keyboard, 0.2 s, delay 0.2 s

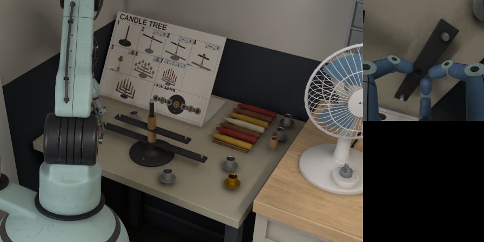R -283 1016 1552, 0 100 1, -87 0 50, 21, tips 0 -25 132, 12 10 130, -10 10 130. Base. Camera 1039, 1 55 83, 100 -2 0

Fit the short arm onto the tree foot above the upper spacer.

> d21 r25 s13 e8 x16
